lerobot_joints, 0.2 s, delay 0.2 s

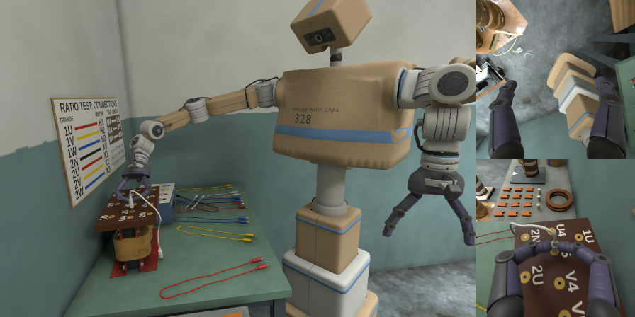R joints 74 51 -92 50 -32 37 145, 580 -382 215, 52 58 -62, 76 -66 1, 7, tips 0 -13 130, 0 11 131. L joints 120 56 -128 142 -69 0 -72, 251 331 236, 0 0 -100, 47 -88 0, 126, tips 0 75 146, 0 -74 147. Torso joints 584. Base. Camera 880 400 531, -69 -69 -23, -70 71 -3
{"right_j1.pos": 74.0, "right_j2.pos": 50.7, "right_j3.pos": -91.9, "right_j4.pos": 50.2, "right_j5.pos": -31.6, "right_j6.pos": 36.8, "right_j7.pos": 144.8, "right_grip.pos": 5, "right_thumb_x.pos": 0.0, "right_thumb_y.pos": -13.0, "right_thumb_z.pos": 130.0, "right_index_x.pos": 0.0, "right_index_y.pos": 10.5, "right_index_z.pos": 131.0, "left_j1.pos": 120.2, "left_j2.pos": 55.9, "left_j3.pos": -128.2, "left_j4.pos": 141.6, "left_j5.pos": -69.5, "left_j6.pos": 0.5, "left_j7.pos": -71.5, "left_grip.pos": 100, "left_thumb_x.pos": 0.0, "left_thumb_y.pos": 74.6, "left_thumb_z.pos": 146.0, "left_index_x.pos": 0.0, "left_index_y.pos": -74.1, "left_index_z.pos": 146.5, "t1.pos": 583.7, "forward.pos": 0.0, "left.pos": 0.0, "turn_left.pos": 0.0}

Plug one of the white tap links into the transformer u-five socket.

{"right_j1.pos": 72.5, "right_j2.pos": 49.5, "right_j3.pos": -91.8, "right_j4.pos": 48.2, "right_j5.pos": -30.6, "right_j6.pos": 37.4, "right_j7.pos": 144.3, "right_grip.pos": 0, "right_thumb_x.pos": 0.0, "right_thumb_y.pos": -2.5, "right_thumb_z.pos": 123.4, "right_index_x.pos": 0.0, "right_index_y.pos": -5.9, "right_index_z.pos": 119.9, "left_j1.pos": 120.2, "left_j2.pos": 55.9, "left_j3.pos": -128.1, "left_j4.pos": 141.5, "left_j5.pos": -69.5, "left_j6.pos": 0.5, "left_j7.pos": -71.5, "left_grip.pos": 100, "left_thumb_x.pos": 0.0, "left_thumb_y.pos": 74.6, "left_thumb_z.pos": 146.0, "left_index_x.pos": 0.0, "left_index_y.pos": -74.1, "left_index_z.pos": 146.5, "t1.pos": 583.6, "forward.pos": 0.1, "left.pos": -0.1, "turn_left.pos": 0.0}
